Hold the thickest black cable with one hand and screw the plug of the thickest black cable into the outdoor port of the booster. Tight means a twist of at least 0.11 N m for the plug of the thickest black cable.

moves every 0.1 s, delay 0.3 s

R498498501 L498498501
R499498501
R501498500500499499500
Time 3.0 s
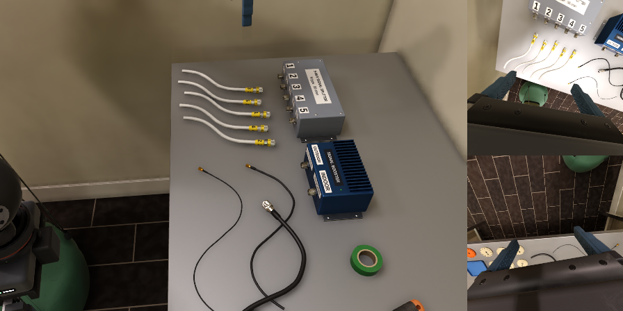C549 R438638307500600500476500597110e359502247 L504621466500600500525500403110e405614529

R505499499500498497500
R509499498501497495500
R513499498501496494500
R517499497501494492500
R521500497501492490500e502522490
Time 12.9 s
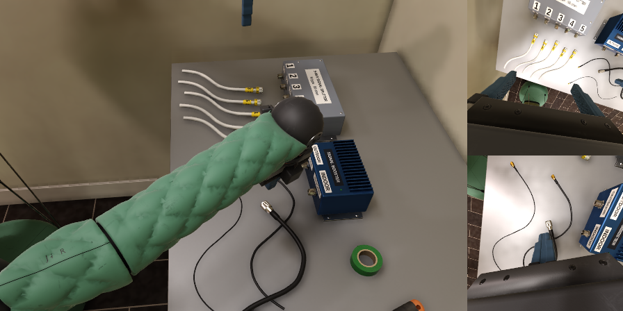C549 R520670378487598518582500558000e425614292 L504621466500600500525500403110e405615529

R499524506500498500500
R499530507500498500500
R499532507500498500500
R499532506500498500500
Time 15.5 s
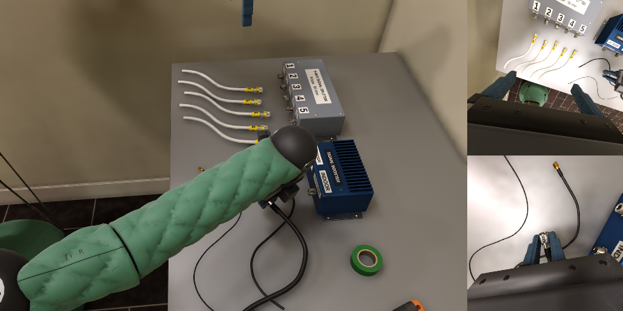C549 R520687381486597518579500562019e425620296 L504621466500600500525500403110e405615529

R495439480500508500500
R494441477500511500500
R494441475500514500500
R493443474500518501500
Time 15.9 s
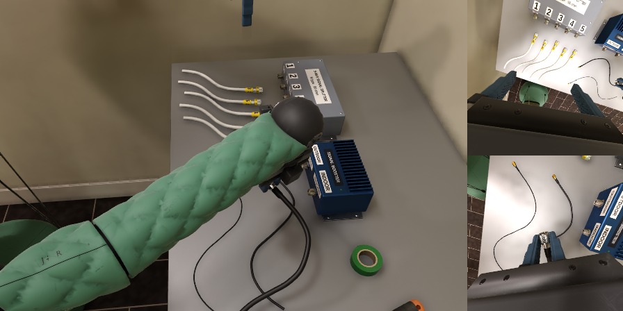C549 R520666376488597519582499557019e424612289 L504621466500600500525500403110e405615529

R493445473500522501500 L499499500500500500460
R493449474500525500500 L501500497500500499460e505495493
R493452478500527500500 L504502491499500498460e506491494
R494458482500529500500 L509505483498499496460e509484495
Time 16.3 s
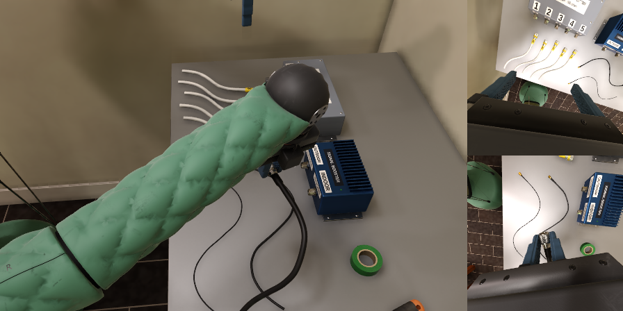C549 R518642366491597521592500539019e421602279 L504621466500600500525500403110e405615529

R495462487499530500500 L514508475497499495460e511477494
R497468493499530500500e501496500 L520511465496499493462e514474488
R499473498499530499500 L525514457495498491500e515484475
R501482504498528497500 L524518453494498489500e511501468
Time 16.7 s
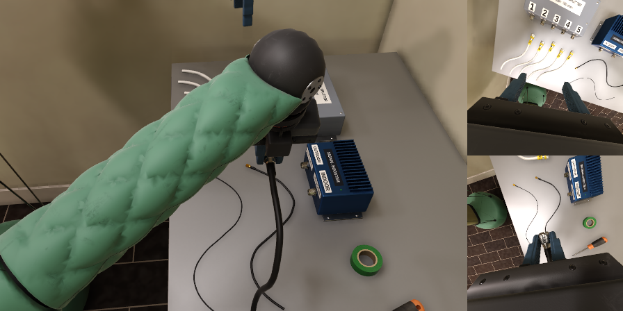C549 R516623356500597523600500502019e415595270 L506623462502600499525499403070e406612529

R503486508496528494500 L522521452493498487500
R504494513493525490500 L515525457492497484500e498530472
R505501517491524488500 L507530461492497481500e490541479
R506509521488522486500 L498535467491497478500e482547491
